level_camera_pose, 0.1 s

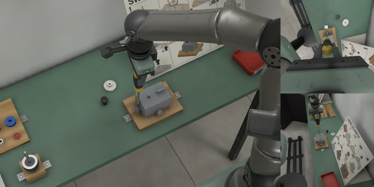R 9 1105 701, -1 100 0, -34 0 94, 31. Camera 1331, 1 86 50, 100 -1 0
R502776425499600500466500594031

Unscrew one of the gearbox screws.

R502778425499600500476500597022
